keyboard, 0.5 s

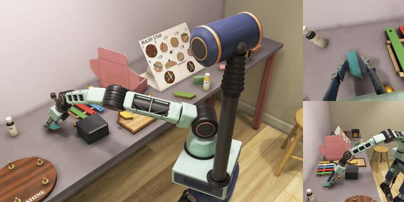R -555 1085 1304, -51 80 30, 53 2 85, 52. Base. Camera 1124, -1 59 81, 100 2 0

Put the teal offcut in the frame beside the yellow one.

> x52
